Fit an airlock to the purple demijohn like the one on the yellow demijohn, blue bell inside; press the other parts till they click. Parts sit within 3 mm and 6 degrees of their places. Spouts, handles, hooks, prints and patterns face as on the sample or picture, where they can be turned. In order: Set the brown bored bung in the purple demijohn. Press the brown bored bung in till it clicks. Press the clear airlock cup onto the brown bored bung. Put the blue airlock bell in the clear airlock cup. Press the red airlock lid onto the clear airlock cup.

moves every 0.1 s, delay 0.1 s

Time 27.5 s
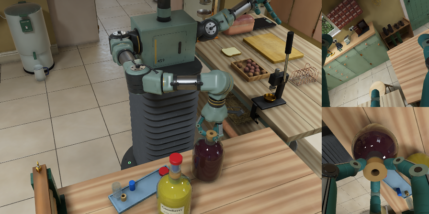C539 R550700462500600500439500421033t500475645i521512645m478512645e482648479 L613609545535523409406504465142t500582647i571459647m429459647e630628647

R499496500t500499500i501500500m499500500
R499495501t500498500i502501500m499501500
R499491501t500497500i502501500m498502500
R498488501t500497500i503502500m498502500
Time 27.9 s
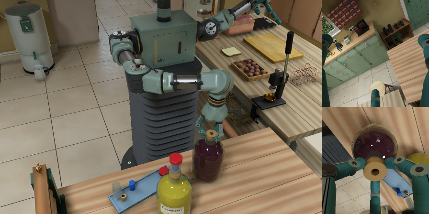C539 R550699462500600500439500421038t500473646i523513646m476514645e482648479 L613609545535523409406504465142t500582647i571459647m429459647e630628647

R498485501t500495500i505503500m495503500
R498485502i505503500m496502501
R498488501t500497500
hold
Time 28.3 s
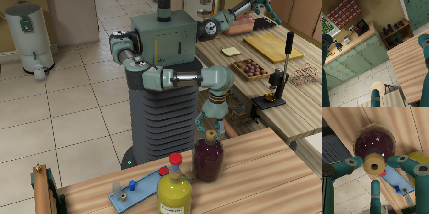C539 R550695462500600500439500421049t500468646i528516646m472516646e482645479 L613609545535523409406504465142t500582647i571459647m429459647e630628647

hold
Rt500503500i497499500m503498500
Rt500511500i490495500m510494500
hold
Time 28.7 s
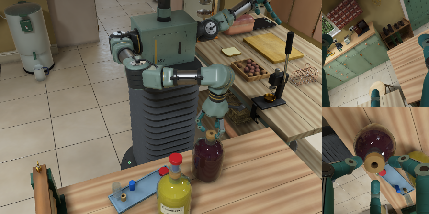C539 R550694462500600500439500421047t500469646i527516646m473516646e482644480 L613609545535523409406504465142t500582647i571459647m429459647e630628647

Rt500511500i490494500m510494500
Rt500505500i495497500m504498500
Rt500506498i492495497m508495497
Rt500502500i498499500m502499500
